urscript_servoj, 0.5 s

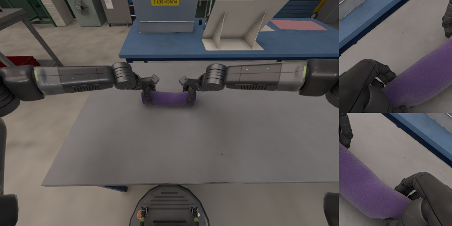R joints 109 35 -115 101 63 -45 74, 567 -89 38, -3 15 -99, 98 19 0, 39, tips 15 20 124, 21 74 125, 4 75 125, -13 69 122, -28 71 109. L joints 105 36 -108 100 63 -49 69, 572 91 39, -4 -15 -99, -98 19 1, 39, tips 15 -20 125, 21 -75 125, 4 -73 125, -12 -69 122, -27 -71 109. Torso joints 206. Base. Head 0 46. Camera 138 0 483, 60 0 -80, 0 -100 0
servoj([1.9092, 0.6128, -2.0125, 1.7616, 1.0926, -0.7823, 1.2857]) # right
rq_move(151) # right
set_thumb([0.015, 0.020, 0.124]) # right
set_index([0.021, 0.074, 0.125]) # right
set_middle([0.004, 0.075, 0.125]) # right
set_ring([-0.013, 0.069, 0.122]) # right
set_little([-0.028, 0.071, 0.109]) # right
servoj([1.8246, 0.6362, -1.8926, 1.7380, 1.0915, -0.8497, 1.2025]) # left
rq_move(151) # left
set_thumb([0.015, -0.020, 0.125]) # left
set_index([0.021, -0.075, 0.125]) # left
set_middle([0.004, -0.073, 0.125]) # left
set_ring([-0.012, -0.069, 0.122]) # left
set_little([-0.027, -0.071, 0.109]) # left
set_torso([0.206])
set_base([0.000, 0.000, 0.0000])
set_head([-0.0010, 0.7985])

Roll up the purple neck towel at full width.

servoj([1.9569, 0.6132, -2.0129, 1.7563, 1.1599, -0.7907, 1.2453]) # right
rq_move(156) # right
set_thumb([0.015, 0.021, 0.124]) # right
set_index([0.021, 0.073, 0.125]) # right
set_middle([0.004, 0.074, 0.125]) # right
set_ring([-0.013, 0.068, 0.121]) # right
set_little([-0.028, 0.070, 0.109]) # right
servoj([1.8631, 0.6471, -1.8797, 1.7522, 1.1401, -0.8742, 1.1762]) # left
rq_move(155) # left
set_thumb([0.015, -0.021, 0.124]) # left
set_ring([-0.012, -0.067, 0.122]) # left
set_little([-0.027, -0.069, 0.109]) # left
